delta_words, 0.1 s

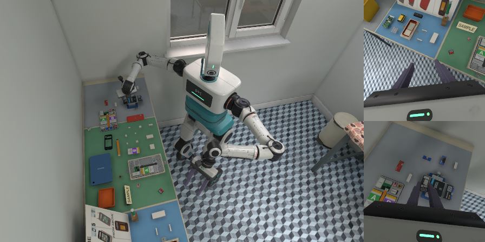R -359 1213 1204, -26 86 44, 87 0 49, 25. L 111 1139 488, -33 87 -38, -75 0 66, 70. Base. Camera 2122, 4 77 63, 100 -5 0

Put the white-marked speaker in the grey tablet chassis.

R right 28 down 1 near 50 ccw 7 close 3 L right 0 tipaway 0 B500500500
